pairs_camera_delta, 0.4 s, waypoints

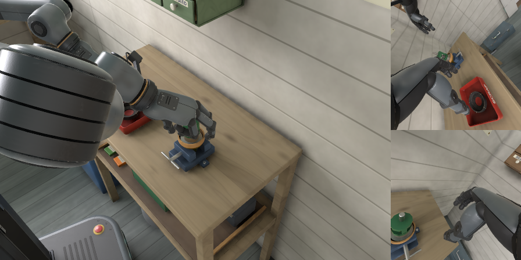R -13 -1 761, 20 57 80, 96 5 -27, 70, tips 17 3 123, 28 90 125, 6 90 125, -13 40 67. L -268 -130 988, 25 45 86, -76 -46 47, 86, tips 17 5 124, 28 -98 125, 6 -98 124, -13 -40 66. Base. Camera 788, -4 -69 -73

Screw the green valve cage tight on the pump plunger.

done
